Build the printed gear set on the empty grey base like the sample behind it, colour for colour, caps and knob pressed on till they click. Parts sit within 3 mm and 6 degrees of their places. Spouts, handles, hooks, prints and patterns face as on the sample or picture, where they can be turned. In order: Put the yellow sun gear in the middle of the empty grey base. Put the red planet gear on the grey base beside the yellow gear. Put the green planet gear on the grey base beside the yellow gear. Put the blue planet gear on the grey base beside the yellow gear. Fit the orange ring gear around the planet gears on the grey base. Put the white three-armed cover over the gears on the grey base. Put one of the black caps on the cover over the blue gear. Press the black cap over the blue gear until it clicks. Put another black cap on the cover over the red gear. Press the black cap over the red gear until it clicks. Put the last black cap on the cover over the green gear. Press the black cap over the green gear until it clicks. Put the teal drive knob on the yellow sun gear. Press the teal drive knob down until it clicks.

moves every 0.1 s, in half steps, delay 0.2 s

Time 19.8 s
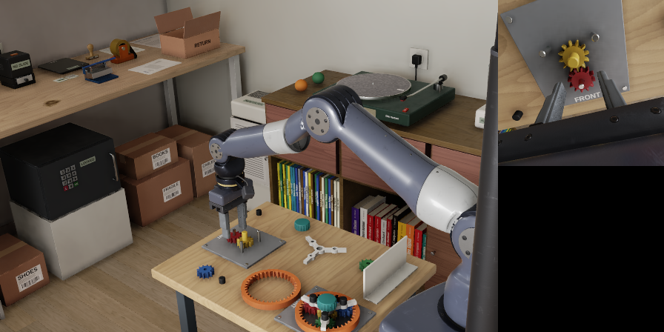C526 R481711600499600501434500425048e538618548

R590488461
R603498456
R604498453
R604498453
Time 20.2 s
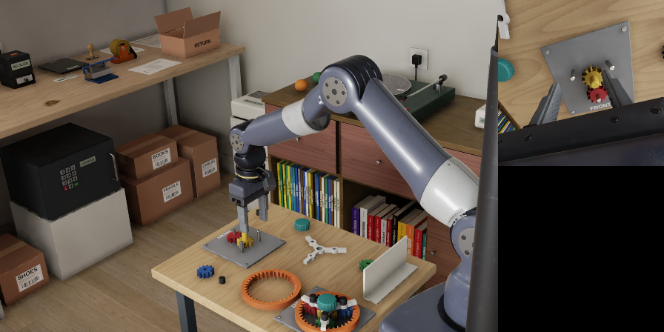C526 R496705593499600501434500425059e546602544

R604498453
R602498452
R602498452
R602498454
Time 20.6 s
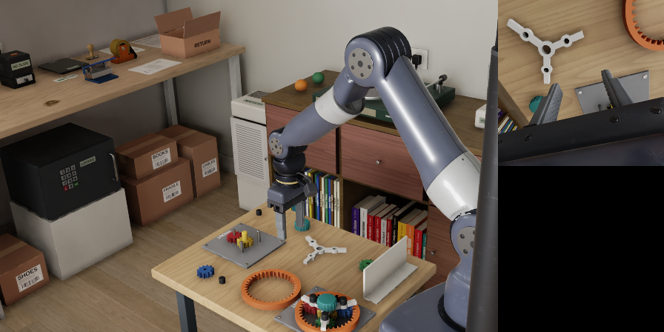C526 R518705583499600501434500425059e558588538

R600500455
R600500455
R599500455
R587512459
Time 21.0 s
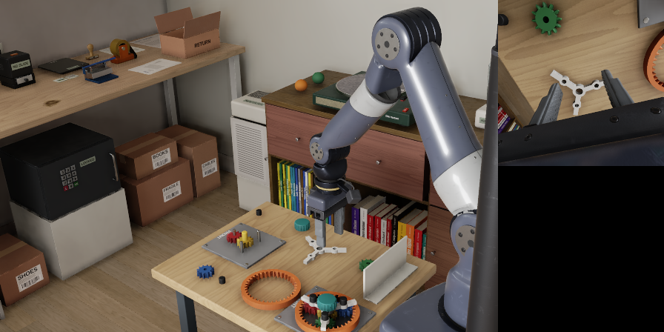C526 R540705573499600501434500425059e569579533

R571524467
R542530480499498498500
R516526492
R506516498
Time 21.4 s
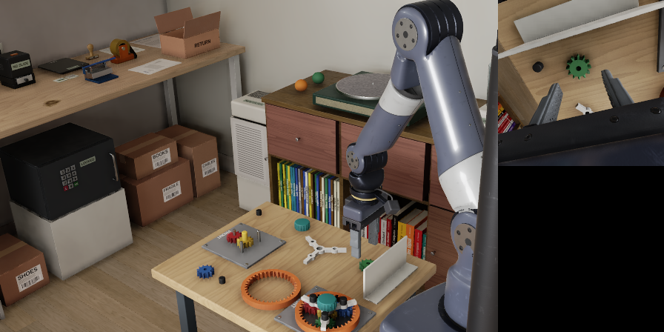C526 R557709565499600501434500425059e577575531

hold
hold
hold
hold
R500500500
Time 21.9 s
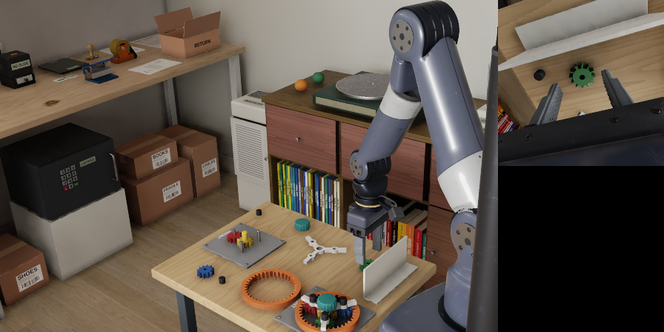C526 R558712565499600501435500424059e577577533

hold
R500500500
R500500500
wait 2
R500510500
R499522498498498501500
R499526498
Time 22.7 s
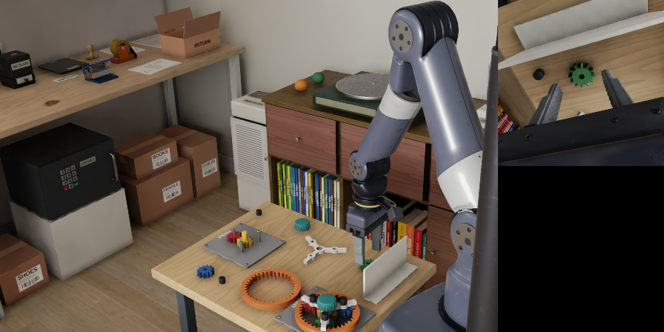C526 R558712565499600501435500424059e576577534

R502524499
R502518499
R502514499
hold
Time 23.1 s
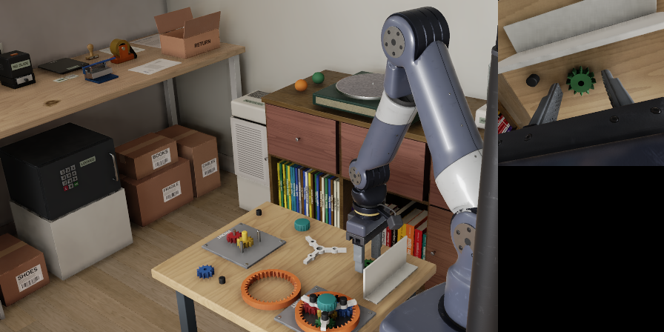C526 R558718565499600500435499424059e574580538

hold
R500500500501498502460
R500500500501498502460
R502498499500500500460
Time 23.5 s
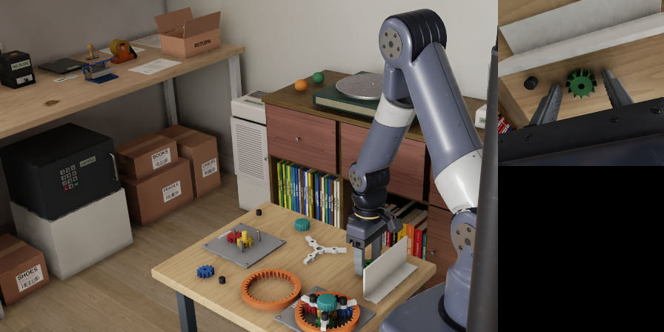C526 R558719565499600500436499424059e573581539

R502498499500502500460
R502500499500500500460
hold
hold
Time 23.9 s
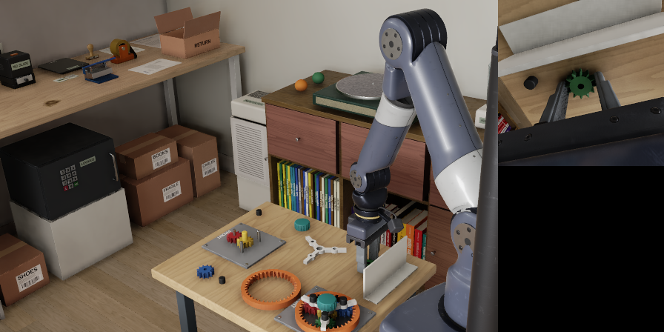C526 R558719565499600500436499424039e573581539

hold
R500478500500502500500
R494454502500504500500
R477440506500510500500
R457438511500518500500
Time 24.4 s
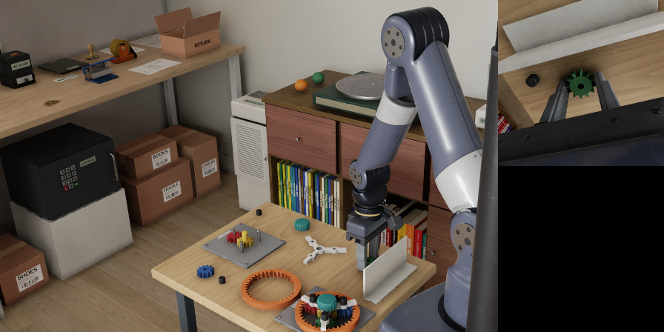C526 R558716565499600500435499424039e574580538

R435454520500528500500
R419476523500534500500
R413492525500536500500
R413498525500538500500
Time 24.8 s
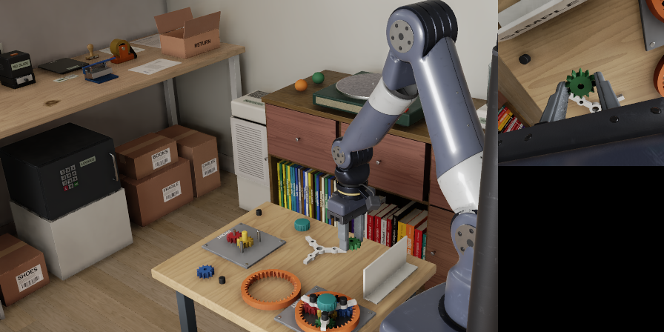C526 R546705568499600500423499436039e575575530

R413500524500538500500
R413500524500538500500
R413500525501536502500
R413500525501536502500
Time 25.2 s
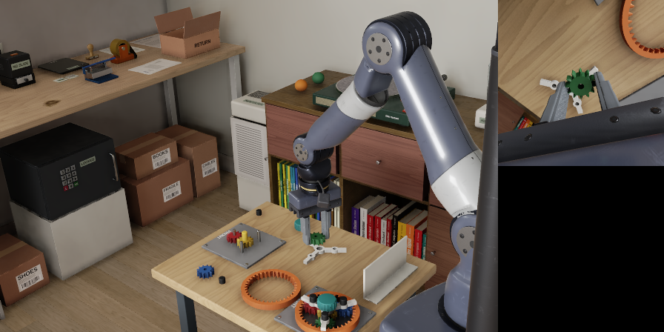C526 R527704574500600500408500460039e565581532

R415498525501538502500
R413498525501538502500
R411500524500538500500
R415500523500536500500
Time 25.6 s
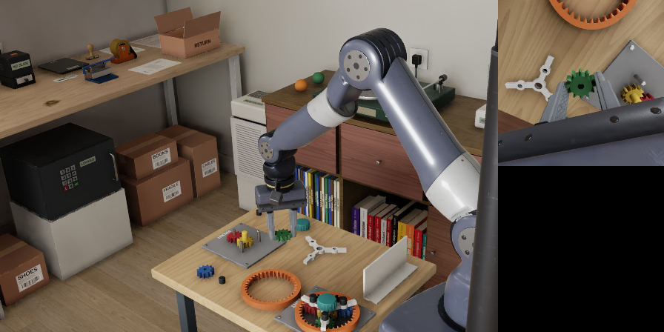C526 R507704579499600500401499487039e555588535

R423502522501534502500
R437508519501528502500
R457516511501518502500
R481518505501510502500
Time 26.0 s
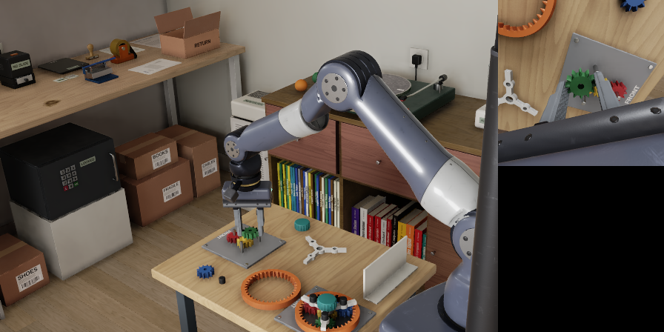C526 R489705584500600500401500514039e545599538

R497510503
hold
R502500499
hold
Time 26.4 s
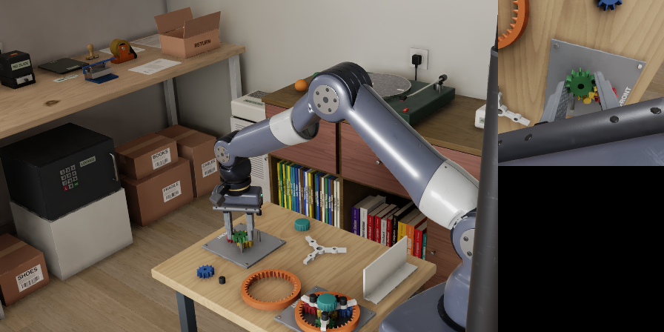C526 R485708585499600500402499520039e541604540

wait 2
R504496500
hold
R504496499
hold
